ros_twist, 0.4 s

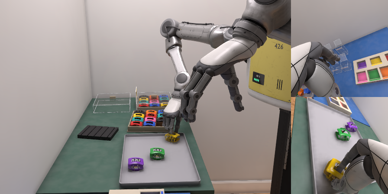R 370 -268 39, 0 0 -100, 84 55 0, 6, tips 16 35 134, 17 66 135, 7 47 80, -11 44 71. L 567 318 365, 0 0 -100, -100 0 0, 104, tips 9 10 133, 25 -112 135, 7 -113 135, -11 -113 131. Base. Camera 887 803 566, -32 -90 -29, -94 35 -2

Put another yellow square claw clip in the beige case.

right_twist: {linear: {x: 0.000, y: 0.000, z: 0.000}, angular: {x: 0.00, y: 0.00, z: 0.00}}
right_gripper: {position: 0.000}
right_thumb: {thumb_x: 0.002, thumb_y: 0.013, thumb_z: 0.000}
right_index: {index_x: 0.000, index_y: -0.008, index_z: 0.000}
right_middle: {middle_x: 0.000, middle_y: 0.000, middle_z: 0.000}
right_ring: {ring_x: 0.000, ring_y: 0.000, ring_z: 0.000}
left_twist: {linear: {x: 0.000, y: 0.000, z: 0.000}, angular: {x: 0.00, y: 0.00, z: 0.00}}
left_gripper: {position: 0.104}
left_thumb: {thumb_x: 0.000, thumb_y: 0.000, thumb_z: 0.000}
left_index: {index_x: 0.000, index_y: 0.000, index_z: 0.000}
left_middle: {middle_x: 0.000, middle_y: 0.000, middle_z: 0.000}
left_ring: {ring_x: 0.000, ring_y: 0.000, ring_z: 0.000}
cmd_vel: {linear: {x: 0.000, y: 0.000}, angular: {z: 0.000}}
